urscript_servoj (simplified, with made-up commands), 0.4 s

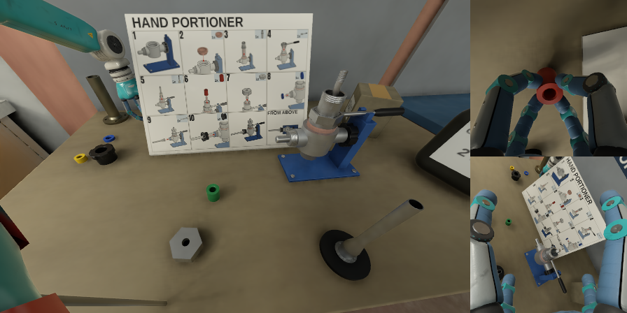R joints 65 56 -18 130 104 -70 112, 333 -82 1408, 17 83 -53, 94 -29 -16, 126, tips 0 -73 123, 72 0 123, 0 72 123, -72 0 123. L joints 44 71 -72 56 -70 59 -35, 445 585 941, 6 -15 -99, 94 -34 11, 21, tips 0 18 122, 17 0 123, 0 -15 123, -16 0 122. Torso joints 629. Base. Head 30 43. Camera 148 41 1229, 63 36 -68, 50 -87 0
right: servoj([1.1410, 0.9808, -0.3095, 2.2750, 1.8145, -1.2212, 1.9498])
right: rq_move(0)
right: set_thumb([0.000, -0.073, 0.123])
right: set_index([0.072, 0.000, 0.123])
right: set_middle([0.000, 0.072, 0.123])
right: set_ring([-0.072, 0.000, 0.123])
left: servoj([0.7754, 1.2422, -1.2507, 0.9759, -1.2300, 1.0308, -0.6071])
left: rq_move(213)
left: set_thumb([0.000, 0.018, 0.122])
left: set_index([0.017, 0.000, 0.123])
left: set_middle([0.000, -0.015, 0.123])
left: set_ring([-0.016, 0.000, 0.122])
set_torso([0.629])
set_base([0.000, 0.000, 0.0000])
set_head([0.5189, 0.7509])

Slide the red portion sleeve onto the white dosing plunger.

right: servoj([1.1404, 0.9814, -0.3086, 2.2758, 1.8150, -1.2211, 1.9499])
left: servoj([0.7332, 1.4489, -1.2473, 1.2921, -1.2415, 0.9822, -0.4835])
left: rq_move(244)
left: set_thumb([0.000, 0.008, 0.117])
left: set_index([0.002, 0.000, 0.115])
left: set_middle([0.000, 0.000, 0.114])
left: set_ring([-0.001, 0.000, 0.114])
set_base([0.000, 0.000, -0.0002])
